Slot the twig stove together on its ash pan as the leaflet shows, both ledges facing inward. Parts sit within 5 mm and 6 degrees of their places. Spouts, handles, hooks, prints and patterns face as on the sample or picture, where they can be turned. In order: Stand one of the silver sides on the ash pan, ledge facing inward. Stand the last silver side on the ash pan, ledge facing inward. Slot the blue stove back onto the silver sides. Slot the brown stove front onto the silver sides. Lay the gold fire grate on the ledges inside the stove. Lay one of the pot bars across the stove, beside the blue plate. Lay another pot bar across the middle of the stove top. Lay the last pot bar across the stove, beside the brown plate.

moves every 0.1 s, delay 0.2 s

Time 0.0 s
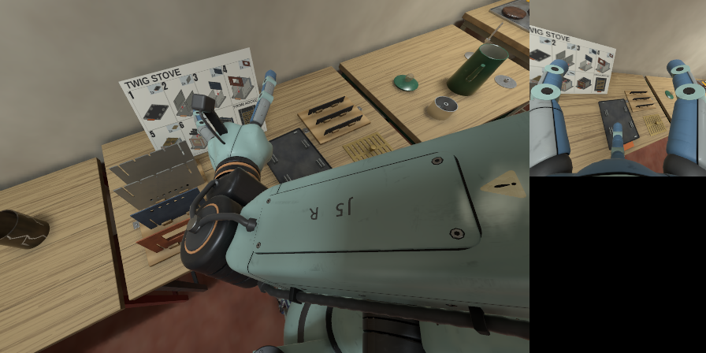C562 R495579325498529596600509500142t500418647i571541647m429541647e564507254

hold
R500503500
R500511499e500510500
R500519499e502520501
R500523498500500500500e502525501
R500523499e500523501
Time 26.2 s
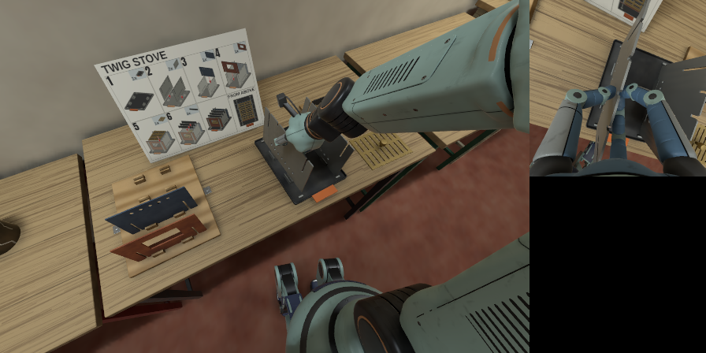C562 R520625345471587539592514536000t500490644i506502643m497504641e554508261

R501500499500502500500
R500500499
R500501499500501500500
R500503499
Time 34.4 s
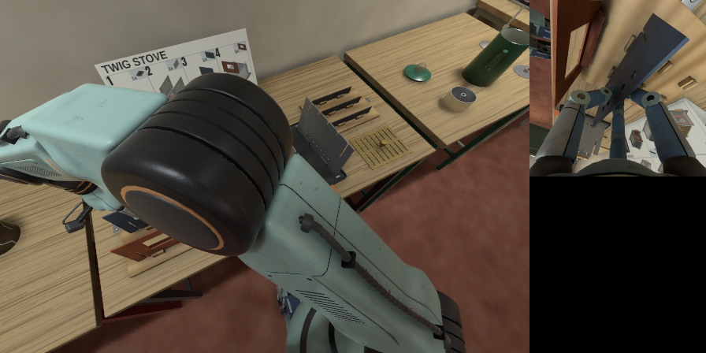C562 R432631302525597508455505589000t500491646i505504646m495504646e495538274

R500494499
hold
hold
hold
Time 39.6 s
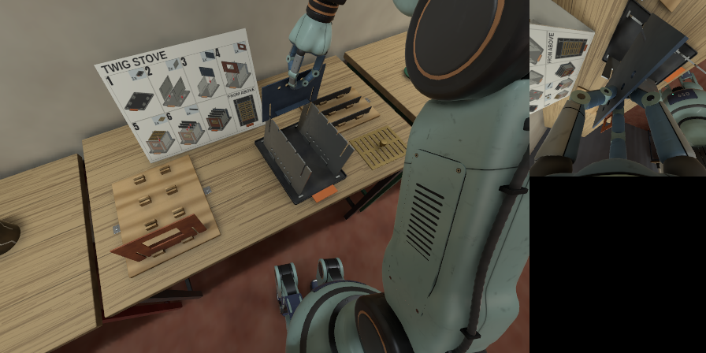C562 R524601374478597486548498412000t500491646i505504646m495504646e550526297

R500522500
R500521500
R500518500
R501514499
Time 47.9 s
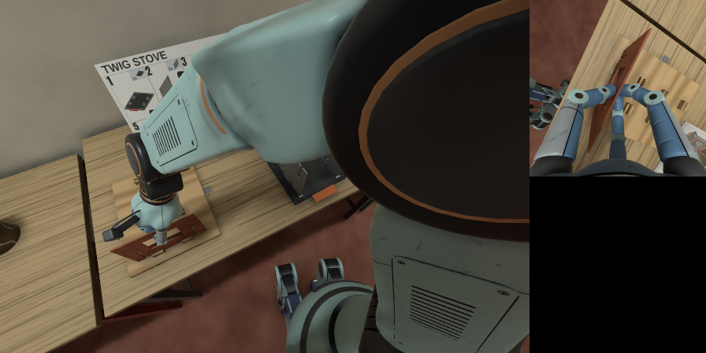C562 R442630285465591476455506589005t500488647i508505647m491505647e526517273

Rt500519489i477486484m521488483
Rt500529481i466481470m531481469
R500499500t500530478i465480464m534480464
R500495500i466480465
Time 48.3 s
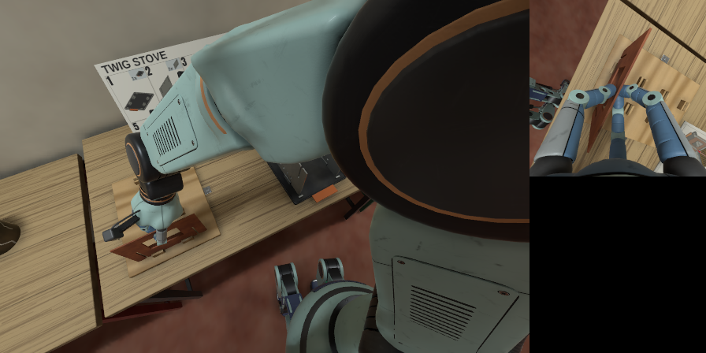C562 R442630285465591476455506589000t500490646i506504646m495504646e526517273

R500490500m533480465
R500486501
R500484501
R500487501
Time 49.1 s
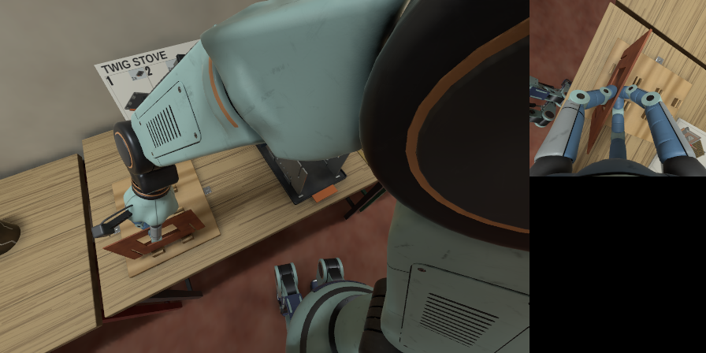C562 R442624285465591476455506589000t500491646i505504645m495503646e529516271

R504495502
R510490505
R520485510
R530481514501499500500
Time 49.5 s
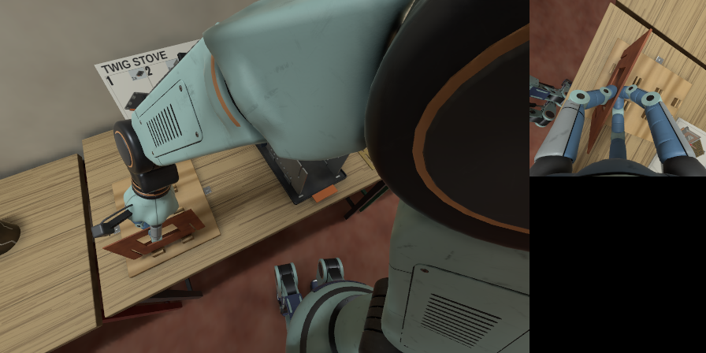C562 R443623285465591476455506589000t500491646i505504645m495503646e530515271

R540476519
R548472523501499501500
R552472525
R553473525501499500500
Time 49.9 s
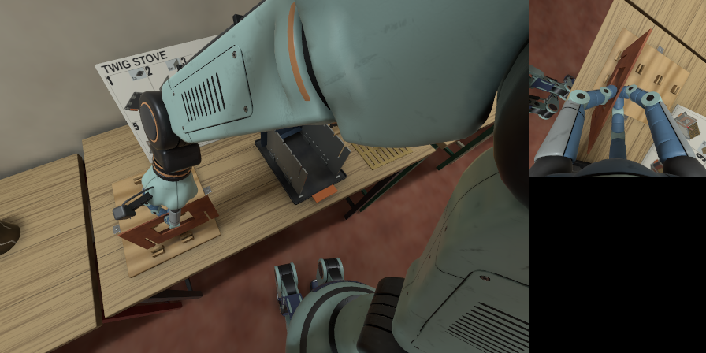C562 R455615291464591477455505589000t500491646i505504645m495503646e541511267

R553474525
R553474525501499499500
R554475526
R554477526501499500500
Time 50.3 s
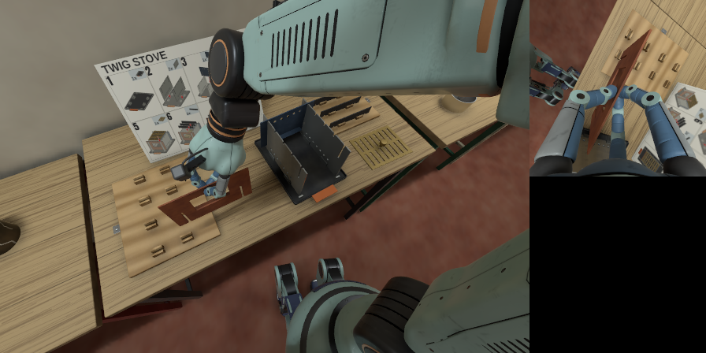C562 R478603302463590478454503589000t500491646i505504645m495503646e554508259

R555478527
R555479527501499499500
R554481527501499499500
R556482527
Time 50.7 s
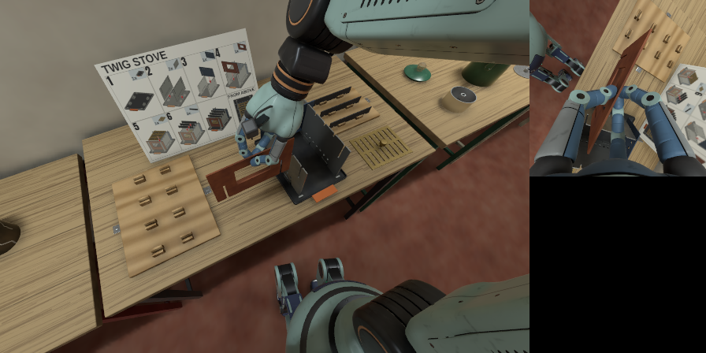C562 R502593314462590478453502588000t500491646i505504645m495503646e557507252

R557486528501499499500
R556492527501499500500
R550501524501499500500
R539510519
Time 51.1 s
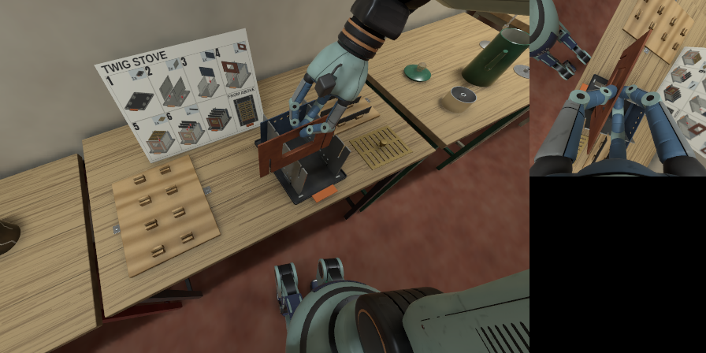C562 R526586326462590479452500588000t500491646i505504645m495503646e555507255

R524516512
R511518506
R503513502
R501507501
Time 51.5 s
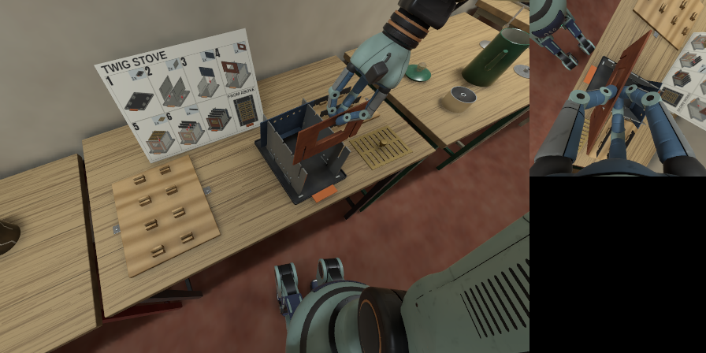C562 R543589334462590479451499587000t500491646i505504645m495503646e556509263

hold
hold
hold
R501502500
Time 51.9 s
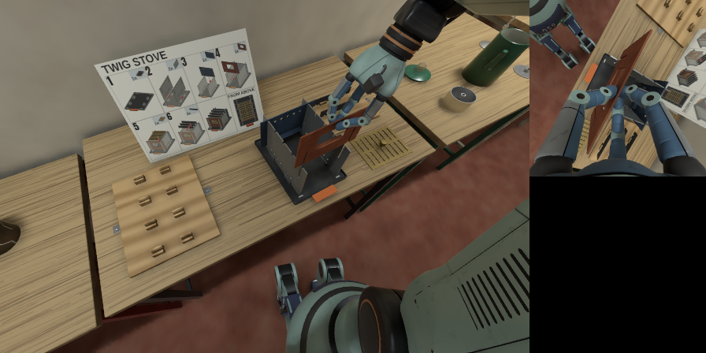C562 R544594335462590479451499587000t500491646i505504645m495503646e556509265

R501505501500500501500
R501507501
R500508500
R500510500
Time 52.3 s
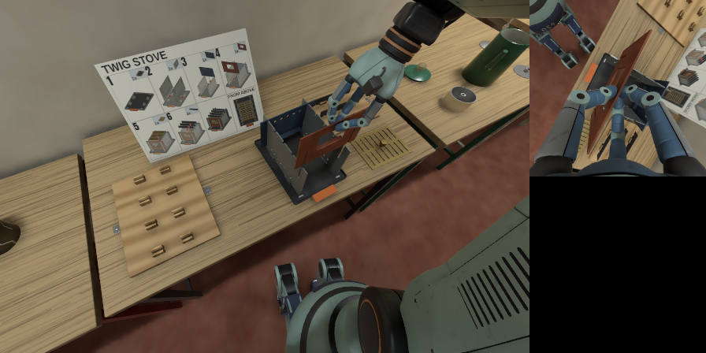C562 R544595335462590480451499587000t500491646i505504645m495503646e556510266

R500513500
R501518500
R501522500
R500521500
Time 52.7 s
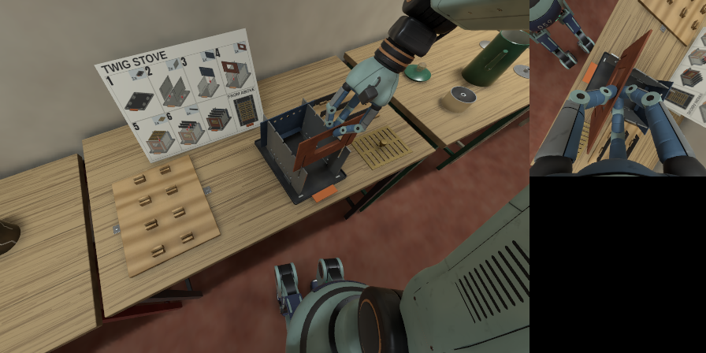C562 R544600335462590479451499587000t500491646i505504645m495503646e557510268

R500518500
R500514499
R500511500
R500510500
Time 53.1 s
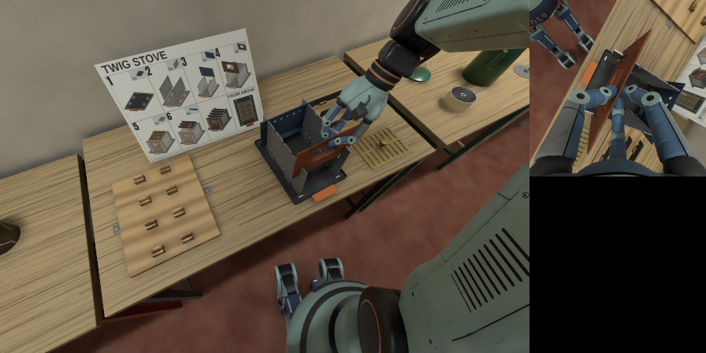C562 R544610335462590479451499587000t500491646i505504645m495503646e557511272

R501511500
R501512500
R500512500
R500514500
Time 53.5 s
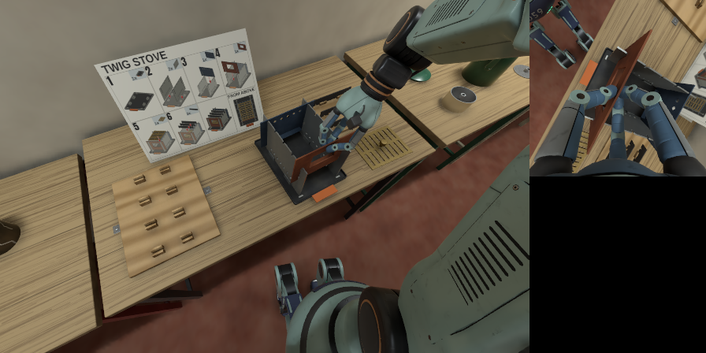C562 R544615335462590479451499587000t500491646i505504645m495503646e558512274

R500515500
R500514500
R501512500
R501509500
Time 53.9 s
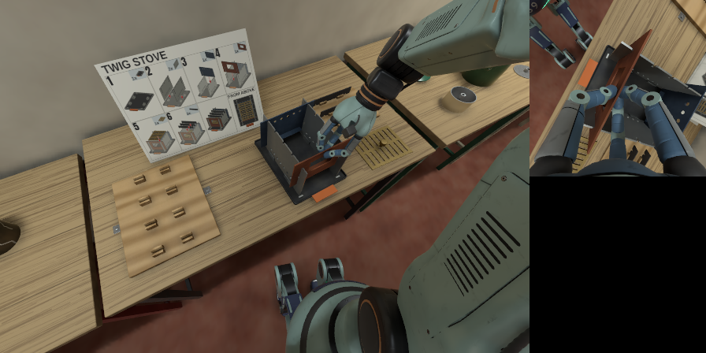C562 R544622335462590479451499587000t500491646i505504645m495503646e558514278

R500506500
R500503500
hold
hold
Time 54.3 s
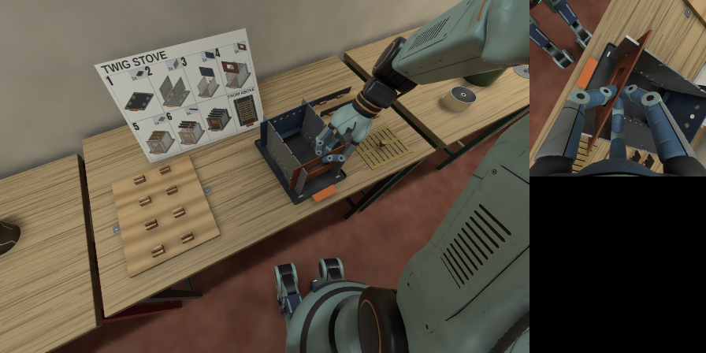C562 R544627335462590480451499587000t500491646i505504645m495503646e558515280

R500501500t500516491i481488485m519489485
Rt500499500i499500500m501500500
Rt500498500i502501500m498501500
Rt500496500i503502500m497502500
Rt500493500i507503500m493504500
Rt500492500i507503500m493503500
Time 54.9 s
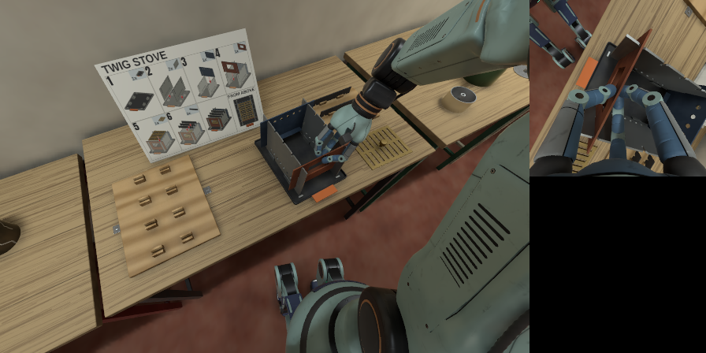C562 R544627335462590480451499587001t500489646i506505646m494504646e558515281

Rt500497500
hold
Ri502501500m498501500
Ri501501501
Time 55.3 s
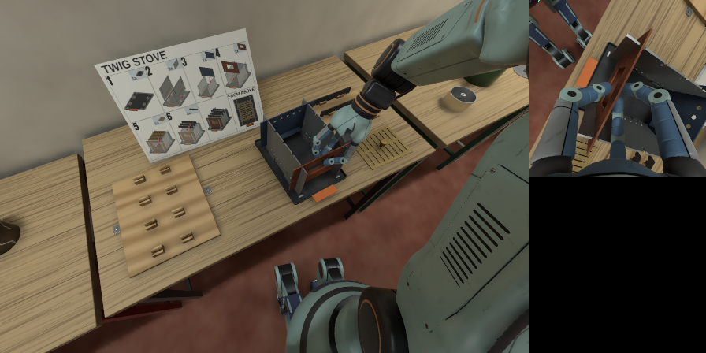C562 R544627335462590480451499587017t500481646i513508646m487508646e558515281

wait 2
R500494500t500497501i503501500m497502501
R500488500t500493501i506503500m494503501
R501478500t500491500i508504499m492504500
R503471501501500500500i506503500
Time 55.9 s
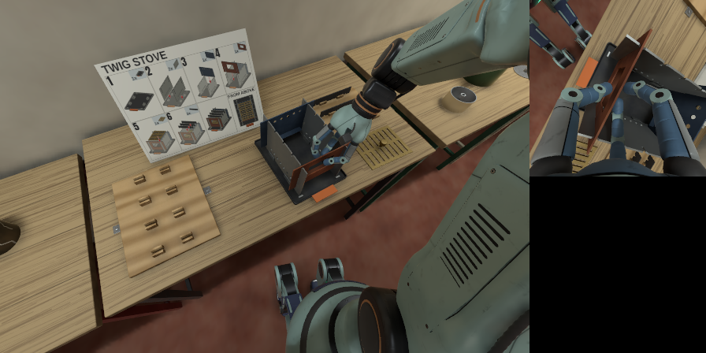C562 R544626335462590479451499587020t500482646i515509647m485509646e558515280

R511471505502500498500i504502500
R520478510502500496500t500499500
R532487517503501493500
R542497523504502491500
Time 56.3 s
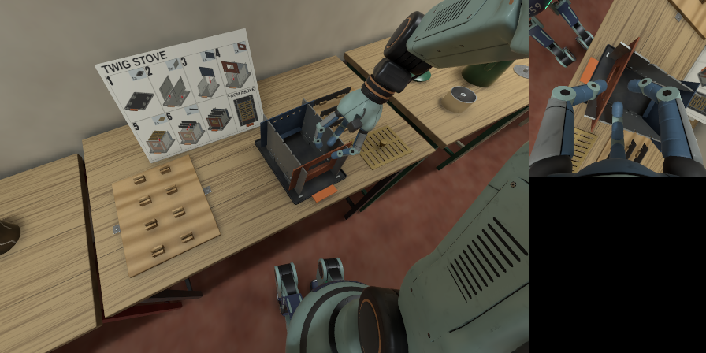C562 R546615336463591481451498587037t500473646i522513646m477513646e558512275

R548507526504502491500
R550514526504502491500
R550518526504502490500
R549522526505501490500
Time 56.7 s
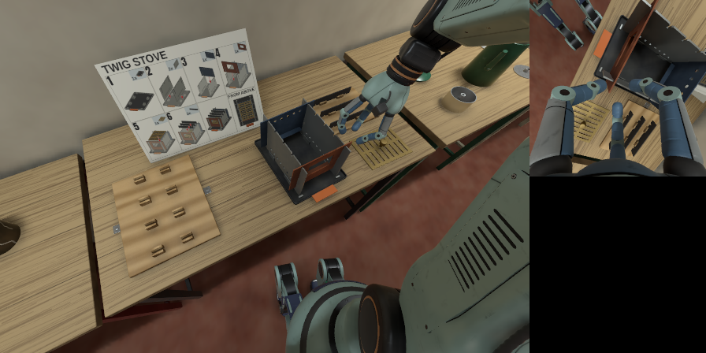C562 R564613345473595487453499588038t500473646i523513647m477513646e561514278

R547526525505501491500
R546528524504502491500
R543530522504502491500
R539533521504502491500
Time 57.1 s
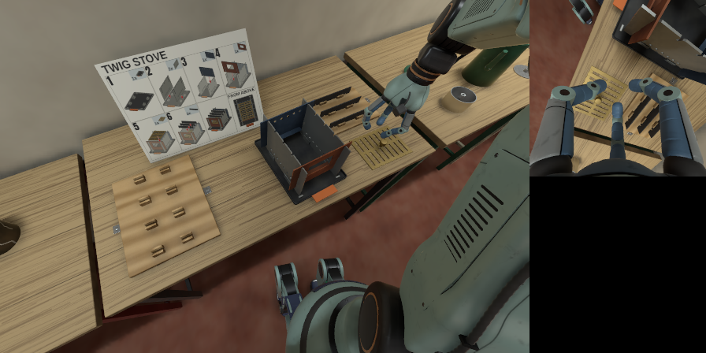C562 R585623357485599493455500589038t500473646i523513647m477513646e567520289

R530531516504501492500
R521529511503501494500
R512522507
R505515503
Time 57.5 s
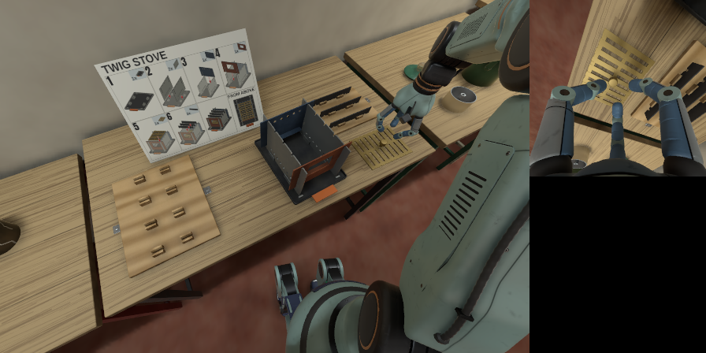C562 R601634365496600497457500590038t500473646i523513647m477513646e573528298

R501507501
hold
hold
hold
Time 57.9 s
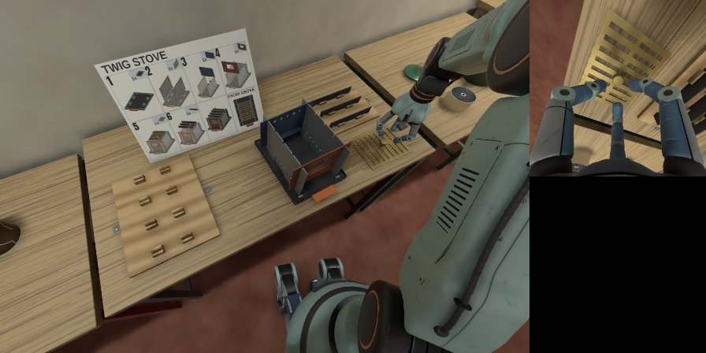C562 R606643367499600499458500591038t500473646i523513647m477513646e575531302

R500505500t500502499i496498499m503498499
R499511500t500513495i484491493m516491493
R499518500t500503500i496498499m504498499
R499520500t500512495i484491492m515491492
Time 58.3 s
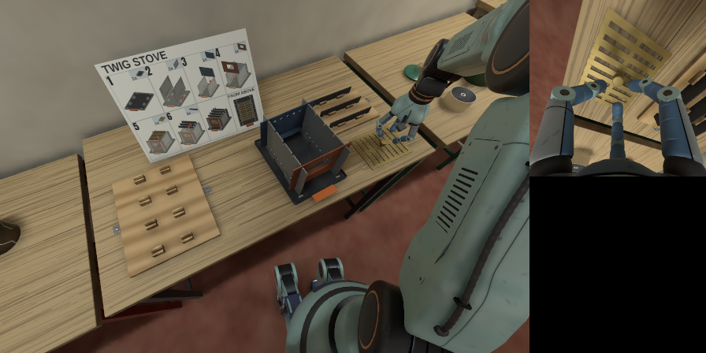C562 R606644367500600500458500591034t500474646i521512646m478512646e576532302

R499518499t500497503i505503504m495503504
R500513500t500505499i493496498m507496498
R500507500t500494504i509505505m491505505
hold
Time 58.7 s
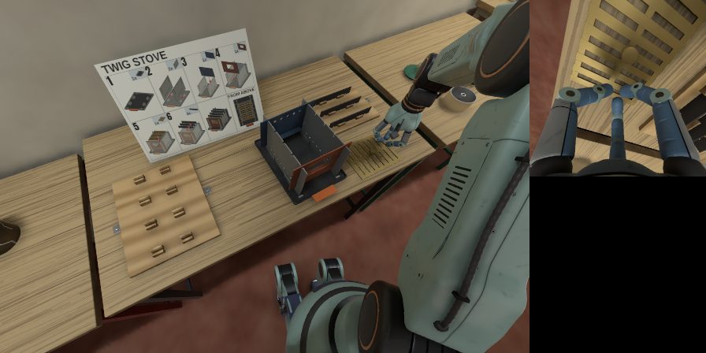C562 R605652367500600499458500591015t500482644i512507644m487507643e577535305

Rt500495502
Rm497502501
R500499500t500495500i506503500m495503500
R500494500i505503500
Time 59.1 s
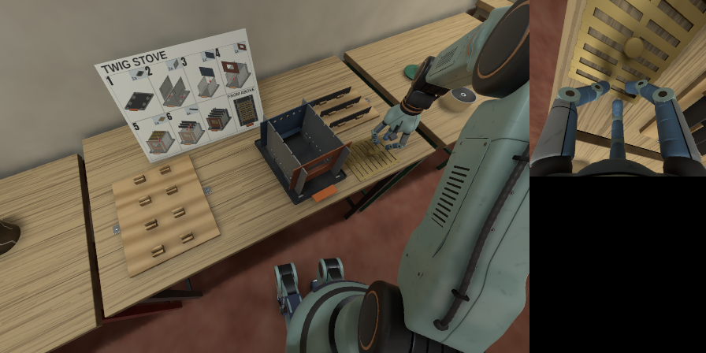C562 R605653367500600500458500591027t500478647i518511647m481510646e577536306

R500488500
R498484498
R494483495500499501500
R485489488
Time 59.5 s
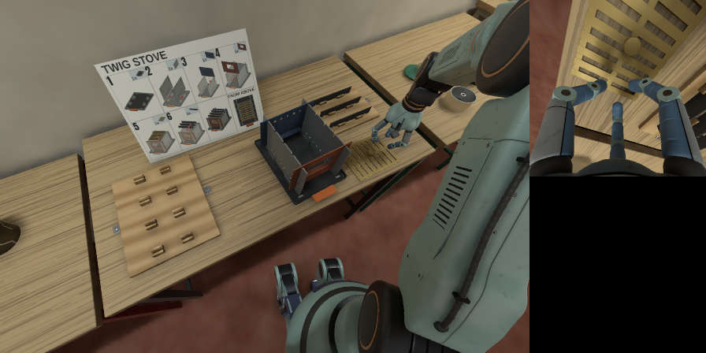C562 R605651367500600500458500591037t500474647i523513647m477513646e576534305

R477496482500498500500
R475501479500498500500
R478503482500498501500t500504500i496498500m504498500
R486509489t500508497i490494496m509495497
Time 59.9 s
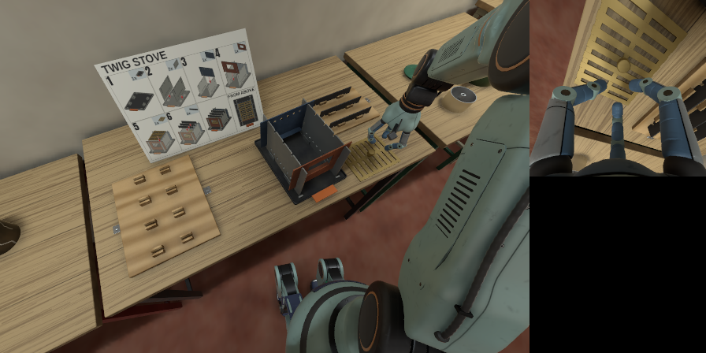C562 R598646361499600500455500590038t500473647i523514647m477513646e573529299

R495514496t500503500i497498500m503499500
R499516500499500500500t500510496i488493494m511494495
R500513500t500498501i502501501m498501501
R500508500i503502502m497502502
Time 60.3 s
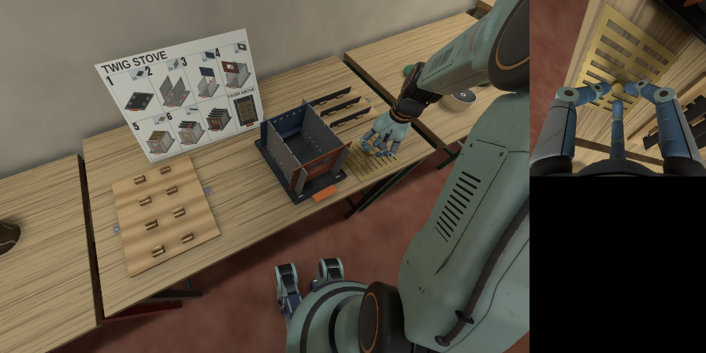C562 R593650357498600500454499589025t500479646i517510645m482510645e570527298

Ri506504503
Rt500498501i503502502
hold
Rt500504500i496497500m504498500
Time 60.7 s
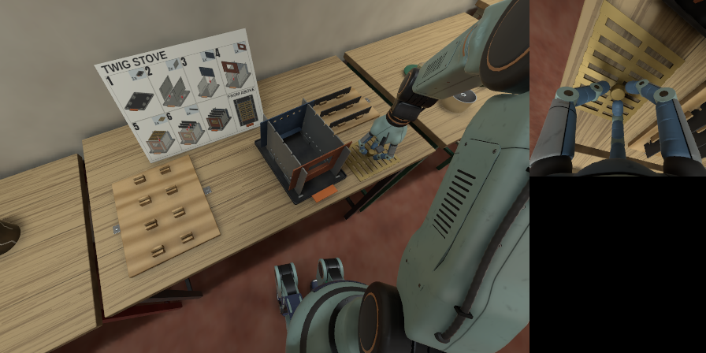C562 R593653357498600499454500589030t500477646i520512647m481511647e571529300

Rt500505500
Rt500505500i495497500m504497500
Rt500505500i495497500m504497500
Rt500500499i498499500m504497500
R500500500t500499500i500500499m505497500
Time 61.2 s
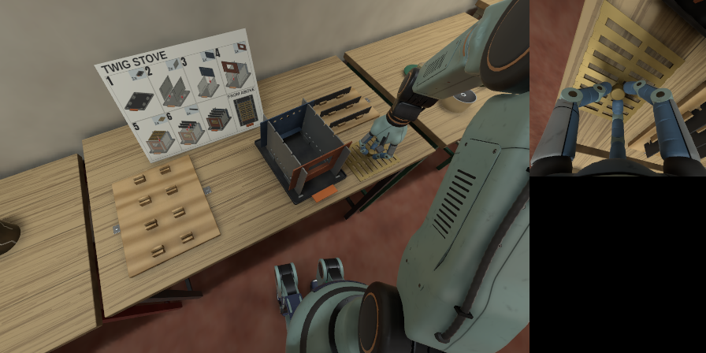C562 R593653357498600499454500589021t500482647i516509647m484509647e571529300

Rt500508497i490494495m508495496
Rt500520491i476486485m522488485
Rt500524487i470483479m528484478
R500497500
R500493500
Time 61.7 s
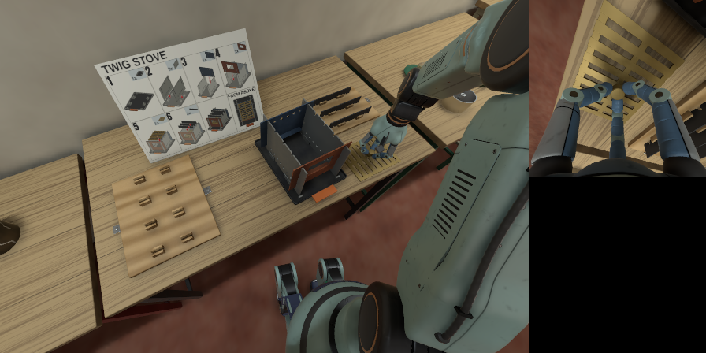C562 R593653357498600499454500589016t500483646i514508647m487507647e571529300

R500487500t500524486i470483477m528484477
R500484500t500527483i467481473m531483473
R500485500500500499500t500529481i464479469m534481470
R500489500t500530480i463479467m535481468
